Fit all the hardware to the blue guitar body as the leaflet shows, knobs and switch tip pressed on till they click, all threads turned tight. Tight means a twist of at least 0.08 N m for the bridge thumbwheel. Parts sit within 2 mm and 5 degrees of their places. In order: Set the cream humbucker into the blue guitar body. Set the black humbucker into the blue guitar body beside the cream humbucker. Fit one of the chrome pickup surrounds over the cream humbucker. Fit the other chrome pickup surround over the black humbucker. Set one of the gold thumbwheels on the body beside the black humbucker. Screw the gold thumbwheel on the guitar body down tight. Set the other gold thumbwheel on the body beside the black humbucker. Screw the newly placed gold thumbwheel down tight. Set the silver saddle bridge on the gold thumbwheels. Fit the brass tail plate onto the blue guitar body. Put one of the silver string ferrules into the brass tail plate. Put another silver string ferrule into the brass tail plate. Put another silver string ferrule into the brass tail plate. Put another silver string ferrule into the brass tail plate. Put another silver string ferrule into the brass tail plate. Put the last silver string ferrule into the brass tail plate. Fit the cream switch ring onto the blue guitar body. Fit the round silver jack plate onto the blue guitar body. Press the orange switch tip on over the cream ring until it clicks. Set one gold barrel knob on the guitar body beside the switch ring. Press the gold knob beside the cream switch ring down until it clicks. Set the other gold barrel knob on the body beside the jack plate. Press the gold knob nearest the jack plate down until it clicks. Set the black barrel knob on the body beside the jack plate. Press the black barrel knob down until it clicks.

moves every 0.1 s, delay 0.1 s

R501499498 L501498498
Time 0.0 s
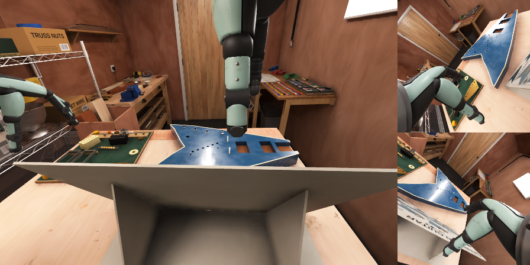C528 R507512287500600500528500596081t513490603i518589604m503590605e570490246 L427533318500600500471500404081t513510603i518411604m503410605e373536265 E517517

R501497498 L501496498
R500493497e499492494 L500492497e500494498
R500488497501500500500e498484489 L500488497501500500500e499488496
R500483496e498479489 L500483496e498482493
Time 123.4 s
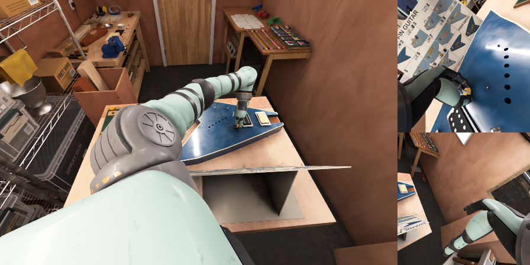C549 R569509281500600500587500550081t513490603i518589604m503590605e569479197 L540638381501600499530501595013t511474604i521449605m504448605e503576351 E560549

L500496497501538501500
L500496497501518501500
L500497497
hold
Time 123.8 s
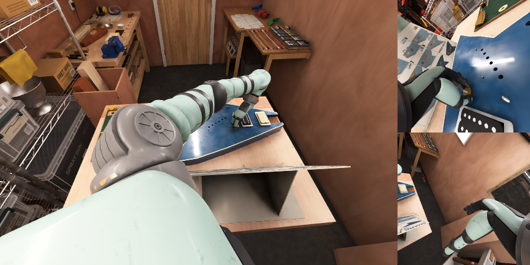C549 R569509281500600500587500550081t513490603i518589604m503590605e569479197 L540638381500600499561501579013t511474604i521449605m504448605e507576349 E560549

Lt501484495i498507498m500508497
L500496497500499500500t500492498i499503499m500504499
L500494497500497500500t500500499i500499500m500499500
L500494497501483500500t500501500
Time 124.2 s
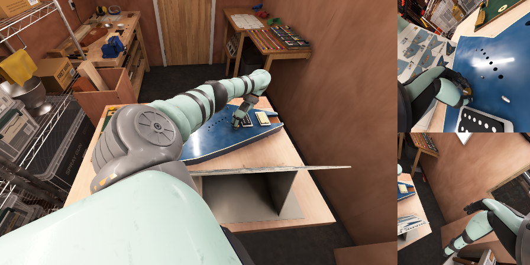C549 R569509281500600500587500550081t513490603i518589604m503590605e569479197 L540638381500600499560501580015t512475604i521448605m504447606e507576349 E560549

L500495497501462500500t500501500i500499500m500499500
L499496498500449501500t500502500i500499500m500498500
L498498498500446501500i500499500m500497500
L498499499500446500500e444505512
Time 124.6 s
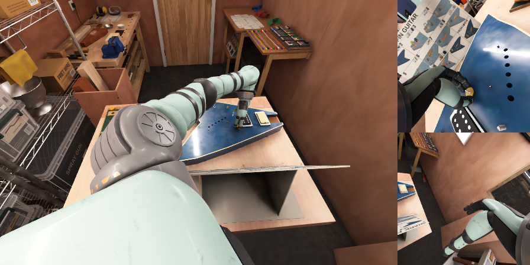C549 R569509281500600500587500550081t513490603i518589604m503590605e569479198 L540637381499600500496500600019t511477604i522446605m504445605e494577354 E560549

L498498499500445500500
L498498499500445500500i500499500
L499498498500445499500i499498500
L500498498500445499500t501501501m501499500
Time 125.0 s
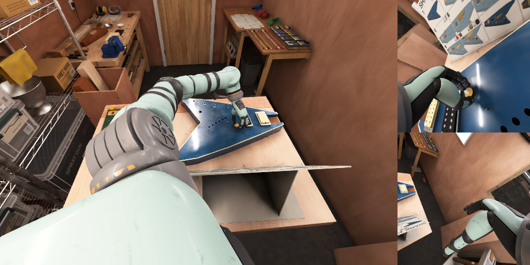C549 R569509281500600500587500550081t513490603i518589604m503590605e569479197 L540637381499600500423499564020t511477604i521445605m504444605e468577356 E560549

L500498499500445500500
L499498499501449500500i499499500e469474501
L499499498501454499500
L499499497500457499500e489481501
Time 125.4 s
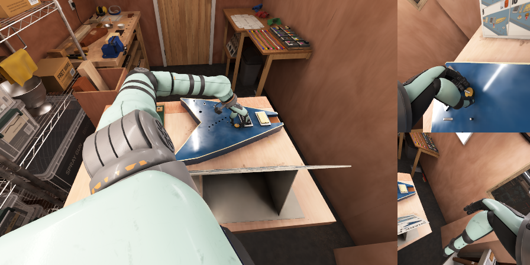C549 R569508281500600500587500550081t513490603i518589604m503590605e570479198 L540637381499600500400499493023t512478605i520443605m506443605e454567356 E560549

L500499497499459499500e491505496
L501499498500458500500e493525492
L500499500501453500500
L500497500501448500500
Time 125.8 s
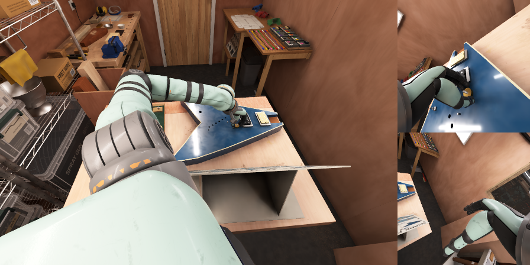C549 R569509281500600500587500550081t513490603i518589604m503590605e570479198 L540638380500600498425498434023t512478605i520443605m505443605e452574354 E560549

L500497500501446500500
L500497499501445501500
L500498499501445502500
L500499499501445502500
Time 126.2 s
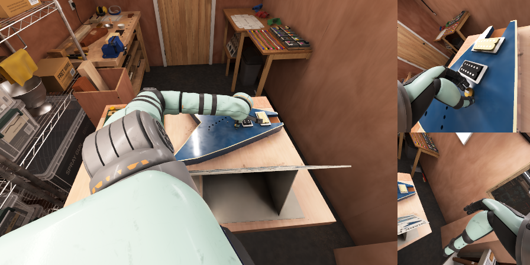C549 R569509281500600500587500550081t513490603i518589604m503590605e570479198 L540637381501600498498499400023t512478605i520443605m505443605e465587351 E560549

L500499498501454502500
L500500498501469502500
L499501498500482501500
hold
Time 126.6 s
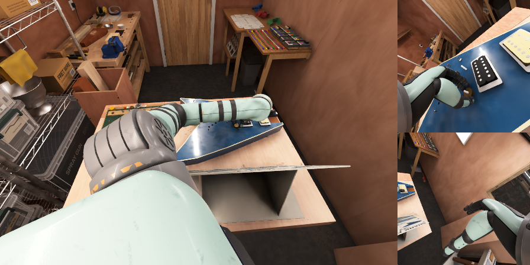C549 R569509281500600500587500550081t513490603i518589604m503590605e569479198 L540638381501600499547499412023t512478605i520443605m505443605e477595347 E560549

hold
hold
hold
L500499498500501501500t501494500i500505500m500505500
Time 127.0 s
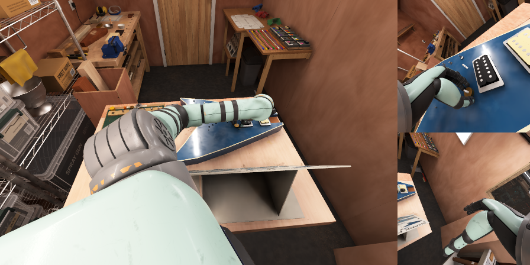C549 R569509281500600500587500550081t513490603i518589604m503590605e569479198 L540638381501600499548499412023t512478605i520443605m505443605e478595347 E560549

L500499498500503501500
L500498498500504500500i500505500m500505500
L500498499500506499500t500498500i500501500m500501500
L499498499500523499500t501492497i499505498m500504498
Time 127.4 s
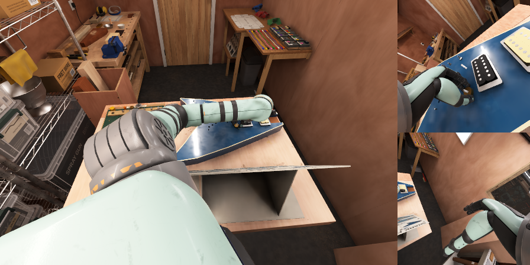C549 R569509281500600500587500550081t513490603i518589604m503590605e569479198 L540638381500600499543499410017t513475605i520446606m505446606e476595347 E560549

L499498499500541500500t501484495i499508498m500507497
L499498498500549500500t502480493i498510497m499509496
L500498499500551499500
L500498499500552499500i498511496
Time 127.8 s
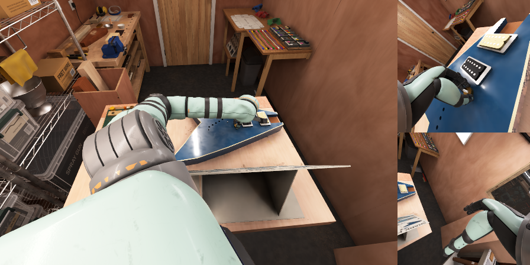C549 R569509281500600500587500550081t513490603i518589604m503590605e569479198 L540638381499600499476499403014t513473605i520447606m505448605e461585352 E560549

L500498498500552499500t501481493e471466507
L500498498499552499500
L500498498499551499500
L500498498500548499500
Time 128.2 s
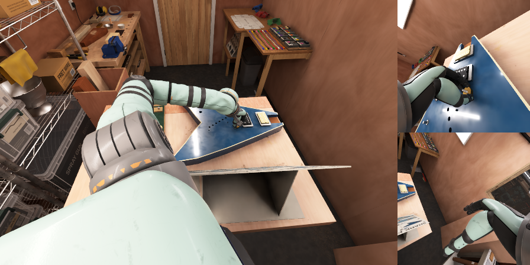C549 R569509281500600500587500550081t513490603i518589604m503590605e570479198 L540638380499600499415499448013t513473604i520448605m504447605e452571354 E560549

L500498499500545499500
L500498500500545500500
L500498499500549499500
L501498498500552499500
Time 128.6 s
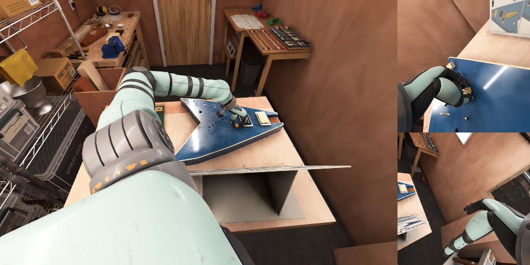C549 R569509281500600500587500550081t513490603i518589604m503590605e570479198 L540638381499600500401499515013t514473604i520447605m504448605e456572356 E560549

L501498498500552499500
L501497498500552499500
L501497497500552500500
L501497497500552501500t499482493i498510497
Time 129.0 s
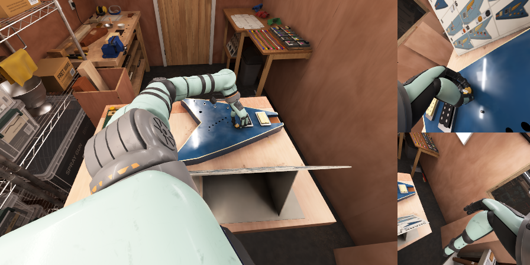C549 R569509281500600500587500550081t513490603i518589604m503590605e570479197 L540638381501600499440501580013t514473604i520448605m504448605e475578355 E560549

L501497497501552501500
L501497496501551500500
L500497497501552500500
L500497497501552501500
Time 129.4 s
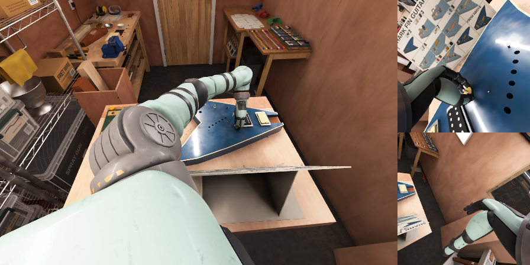C549 R569509281500600500587500550081t513490603i518589604m503590605e569479197 L540638381501600499513501599013t514473604i520447605m504448605e499577352 E560549

L500497497501551501500t498481493
L500497497501537501500
L499497497501516501500
hold
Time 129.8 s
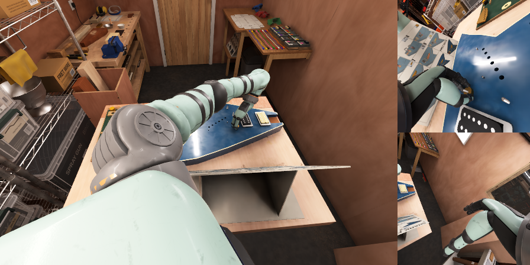C549 R569509281500600500587500550081t513490603i518589604m503590605e569479197 L540638381501600499560500580013t514473604i520447605m504448605e507576349 E560549

hold
L499495497501500501500t498483494i498509497
L500494497501495501500t499492498i499504499m501503499
L500494497501475501500t501500500i500499500m500500499
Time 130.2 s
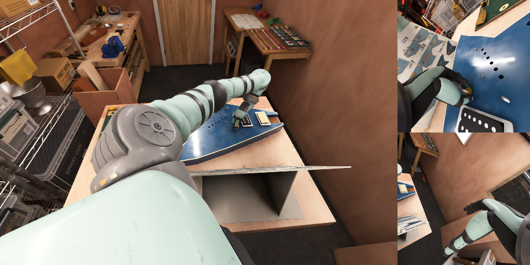C549 R569509281500600500587500550081t513490603i518589604m503590605e569479197 L540638380500600499557501582014t513473604i520447606m504448605e506576349 E560549

L499495497501456500500t501501500i500499500m500499500
L499496497500448500500t500501500i500499500m499499500
L498497498500446501500t500502499i500498499m500497500
L497498499500445501500t501502500i500497500m500497500e442504511
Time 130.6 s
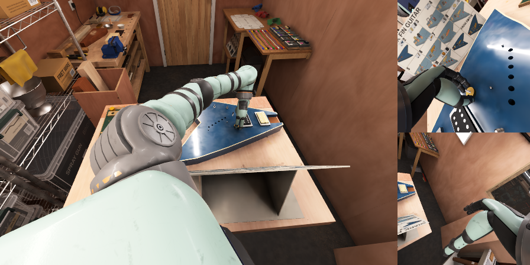C549 R569509281500600500587500550081t513490603i518589604m503590605e569479198 L540637381500600500488500599019t512477605i520445606m504446605e491578354 E560549

L497499499500445500500t501501499
L497499499500445500500t501501500
L498498498500445500500
L499498498500446500500
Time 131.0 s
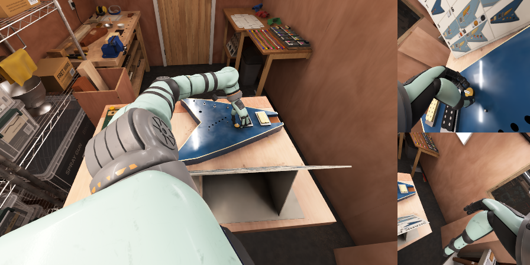C549 R569508281500600500587500550081t513490603i518589604m503590605e570479197 L541637381499600500418499558022t513478604i520443606m504444605e466576356 E560549

L499499498500446500500t499500500m501499500
L499499498501450500500
L499499498501456499500
L500499497500459499500
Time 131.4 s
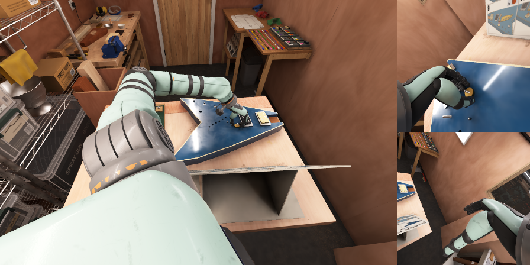C549 R569508281500600500587500550081t513490603i518589604m503590605e570479198 L540637381499600500401499486023t513478604i520443606m505444605e454567356 E560549

L501499496500459500500e491513494
L501498498500456500500e495530491
L499498501501451500500
L499498500501447500500
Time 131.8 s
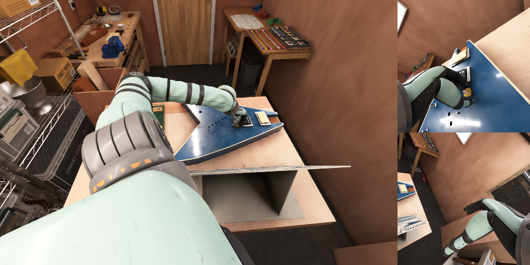C549 R569509281500600500587500550081t513490603i518589604m503590605e570479198 L540637380499600498431498428023t513478604i520443606m505443605e453575353 E560549

L500497499501445500500
L500497499501445501500
L500498499501445501500
L500499499501447502500
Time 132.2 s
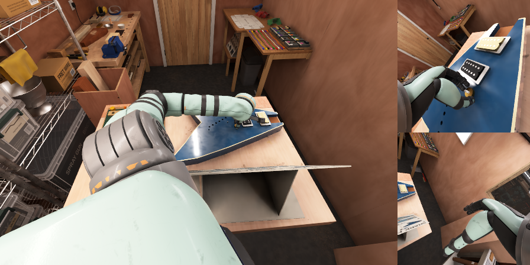C549 R569509281500600500587500550081t513490603i518589604m503590605e569479198 L540637381502600499506499400023t513478604i520443606m505443605e466589351 E560549

L500500498501459502500
L500501497501474502500
L499501498500487501500
hold
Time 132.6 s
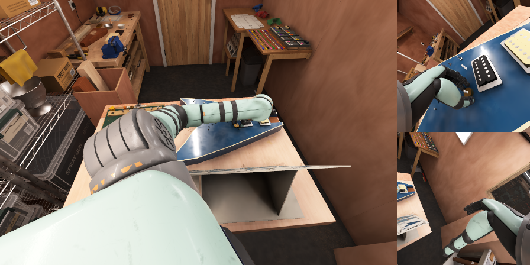C549 R569509281500600500587500550081t513490603i518589604m503590605e569479198 L540638381501600500549499413023t513478604i520443606m505443605e477596347 E560549

hold
L499498498
Lt500498500i500504499m500502500
L500498498500501500500t500496500i500506499m500504500
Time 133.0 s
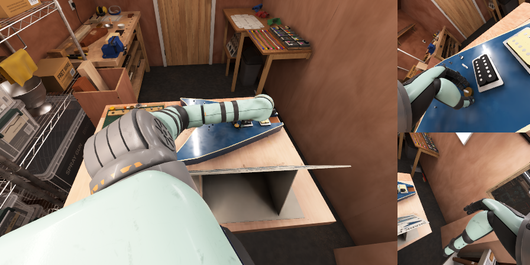C549 R569509281500600500587500550081t513490603i518589604m503590605e569479198 L540638381500600499549499413022t513478604i520443606m505444605e478596347 E560549

L499498498500503500500t500496500i500506500m500504500
L499498499500504500500t500496500i499500500m500504500
L499498499500505500500t500498500i499501500m500501500
L499498498500521500500t501490497i499504498m500503498
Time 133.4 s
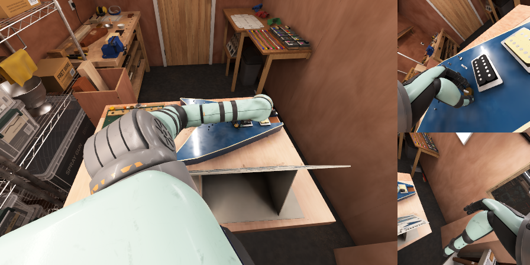C549 R569509281500600500587500550081t513490603i518589604m503590605e569479198 L540638381500600499544499410017t513476605i520446605m505447605e476595347 E560549

L499498498500540500500t501487496i499507498m500505498
L499498499500549500500t501487496m500505498
L499498499500551499500t501487496i499508498m500506498
L500498499500551499500t501485494i499509497m500506497
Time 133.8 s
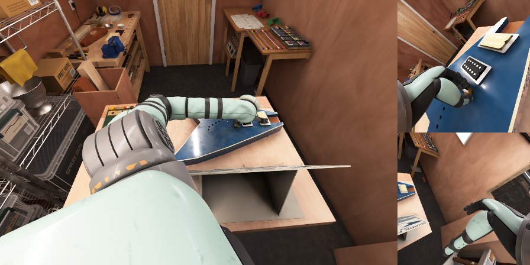C549 R569508281500600500587500550081t513490603i518589604m503590605e569479198 L540638381499600500478499402014t513474604i520446605m505448605e461586351 E560549

L500498498500551499500t501484494
L500498498499551499500t501483494i498511497m499508497
L500498498499551500500
L500498498499549499500
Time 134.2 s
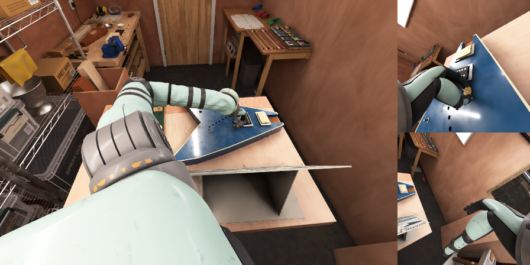C549 R569509281500600500587500550081t513490603i518589604m503590605e570479198 L540638380499600500416499446014t512473604i520447605m505447605e452573354 E560549

L500498498499545499500
L499498499500545499500
L500498499500548499500
L500498498500551499500
